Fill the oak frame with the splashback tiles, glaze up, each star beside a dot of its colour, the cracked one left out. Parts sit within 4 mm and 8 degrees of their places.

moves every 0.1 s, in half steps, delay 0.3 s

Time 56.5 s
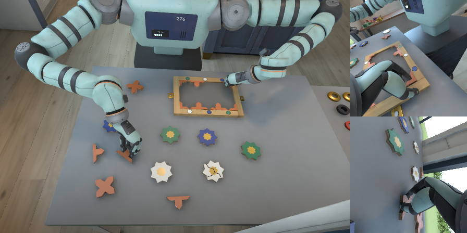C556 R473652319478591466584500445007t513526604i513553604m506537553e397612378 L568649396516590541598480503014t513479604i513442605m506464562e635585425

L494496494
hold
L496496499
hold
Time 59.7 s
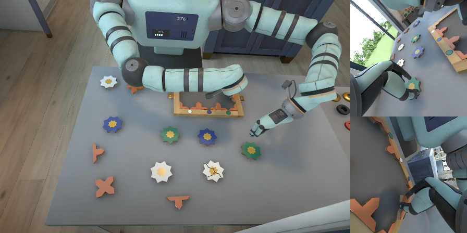C556 R563646382540592502498499600007t513525604i513553604m506537553e478613370 L578639334500600500590500544018t512482604i513439605m506464562e631596408

hold
hold
hold
hold
hold
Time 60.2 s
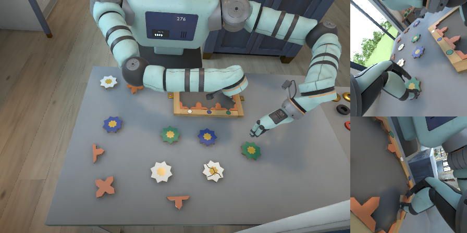C556 R563646382540591501498500600007t513525604i513553604m506537553e477612369 L578639334500600500590500544018t512482604i513439605m506464562e631596408

R497496503
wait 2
R496502501
R497508503499502498500
R499510503
R499510503500502500500e503498501
R501506502e504490499
R501500502t501508498i501494499e504490501
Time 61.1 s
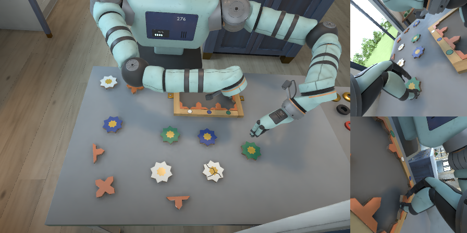C556 R563648382541591501499500600007t513525604i513553604m506537553e477613369 L578639334500600500590500544018t512482604i513439605m506464562e631596408

R501498502t500503500i500498500e504494501
R501498502t500499500i500501500
Rt500499500i500501500
Rt500498500i500502500
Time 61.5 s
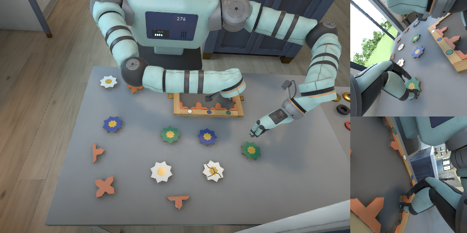C556 R563649382541591500500500600008t513525604i513554605m506537553e477612369 L578639334500600500590500544018t512482604i513439605m506464562e631596408

R496496501t500498500i500502500
R492496502
Rt500497500m500500502
Ri500501500m500500505
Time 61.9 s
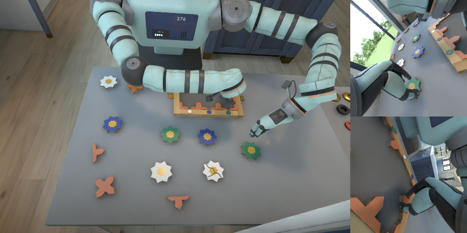C556 R563649382541591500500500600011t513523604i513556605m506537553e477612369 L578639334500600500590500544018t512482604i513439605m506464562e631596408

Ri500502500m500498506
Rm499499506
R499494503t500499500m499500505
R499484503
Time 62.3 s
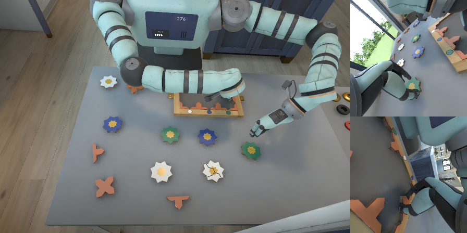C556 R563649382541591500500500600014t513521604i513557605m506537557e476612369 L578639334500600500590500544018t512482604i513439605m506464562e631596408

R496472501t500496500i500503500m500500502
R489462499500502500500t500491500i500509500m500500501
R480456496499506503500
R454464488499518504500
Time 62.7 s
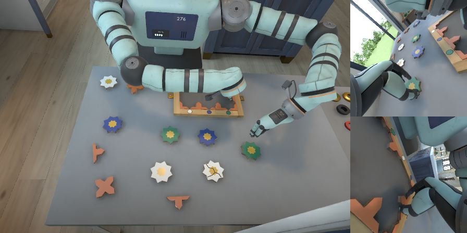C556 R563647381541591500500500600016t513519604i513559605m505536561e476610368 L578639334500600500590500544018t512482604i513439605m506464562e631596408

R426476478502528506500 L496496501
R401488467502538508500 L488496502500496500500
R386494461503544510500 L477496499500492500500
R380498461503546510500e365488487 L452496495503486501500
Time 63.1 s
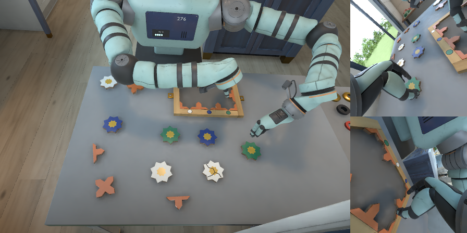C556 R556640379538592496510500600027t513512604i513567605m505536562e471607365 L578639334500600500590500544018t512482604i513439605m506464562e631596408

R378498460503548510500 L424496491508476504500
R378498460506548511500 L397498487508468506500
R377498458507548510500 L377498485509462508500
R377498458507548508500 L370496483509460510500
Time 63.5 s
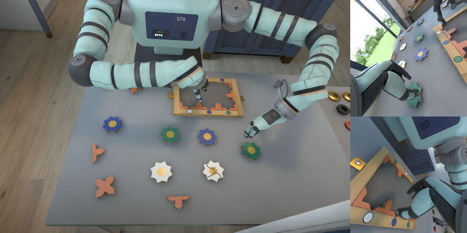C556 R531639371530594486542500591028t513511604i513568605m505536562e443606360 L570639333499600502586500552018t512482604i513439605m506464562e630596406

R377498458507548508500 L369496484507460510500
R379498457509548508500 L369496486506458511500
R379498457511548507500 L369496486506458511500
R379498457511548507500e416472565 L371496485506458511500
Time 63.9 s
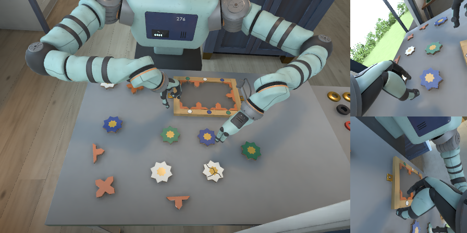C556 R501639360517597481575500567028t513511604i513568605m505536562e408601369 L540640329491599509565499576018t512482604i513439605m506464562e618599388

R379498457508548506500 L371498485504458511500
R379498457508548506500 L371498485502458512500
R381496457510548505500 L371498485502458512500
R381496457509548503500 L371498485502458512500
